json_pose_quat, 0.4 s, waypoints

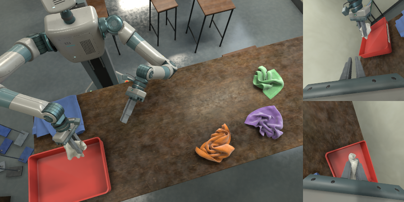R 753 -91 245, 48 7 -87, 79 -46 40, 14. L 690 162 320, 70 -63 -33, -63 -35 -69, 13. Base. Camera 1030 245 1238, -40 8 -91, 27 96 -4
{"right": {"position": [0.753, -0.091, 0.245], "rotation": [0.102, 0.821, 0.511, 0.231], "gripper": 0.014}, "left": {"position": [0.690, 0.162, 0.320], "rotation": [0.026, -0.582, 0.570, -0.579], "gripper": 0.013}, "base": [0.000, 0.000, 0.000]}

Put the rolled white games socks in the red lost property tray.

{"right": {"position": [0.748, -0.133, 0.236], "rotation": [0.194, 0.711, 0.665, 0.126], "gripper": 0.008}}
